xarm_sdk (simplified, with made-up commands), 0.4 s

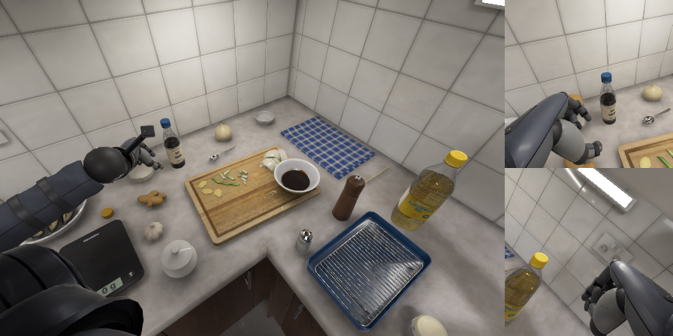R 585 -328 317, 40 -8 -91, 89 -20 40, 0, tips 21 44 80, 17 48 125, 6 44 74, -10 40 66, -22 39 60. L 454 502 169, 49 -11 -87, -46 -88 -15, 24, tips 15 -20 124, 15 -73 126, 6 -43 74, -10 -40 66, -21 -39 59. Base. Head 25 46. Camera 123 34 649, 63 29 -72, 42 -91 0
right.set_servo_cartesian([585.4, -328.1, 316.6, 156.2, -0.3, 77.8])
right.set_gripper_position(0)
right.move_thumb(20.7, 44.1, 80.2)
right.move_index(17.1, 48.3, 124.7)
right.move_middle(6.2, 43.8, 74.3)
right.move_ring(-9.8, 40.2, 66.1)
right.move_little(-21.8, 39.1, 60.0)
left.set_servo_cartesian([454.5, 501.6, 168.5, -170.2, -28.5, -32.3])
left.set_gripper_position(208)
left.move_thumb(15.2, -19.8, 124.5)
left.move_index(15.3, -73.5, 125.7)
left.move_middle(6.3, -43.2, 74.4)
left.move_ring(-9.7, -40.0, 65.8)
left.move_little(-21.4, -39.0, 59.3)
base.move(0.0, 0.0, 0.0)
head.move(25.1, 45.9)

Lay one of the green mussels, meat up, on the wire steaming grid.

right.set_servo_cartesian([585.6, -328.4, 316.7, 156.2, -0.3, 77.8])
right.move_thumb(20.6, 44.2, 80.2)
right.move_index(16.9, 47.6, 124.8)
right.move_middle(6.0, 43.6, 74.8)
right.move_ring(-9.5, 40.1, 66.3)
right.move_little(-22.0, 38.7, 60.1)
left.set_servo_cartesian([417.2, 571.1, 161.9, -173.1, -25.2, -12.6])
left.set_gripper_position(207)
left.move_thumb(15.5, -20.1, 124.4)
left.move_index(15.3, -73.4, 125.8)
left.move_middle(5.9, -43.2, 74.1)
left.move_ring(-10.2, -40.0, 65.8)
left.move_little(-21.5, -39.0, 59.3)
base.move(-0.1, 0.0, 0.0)
head.move(25.0, 45.9)
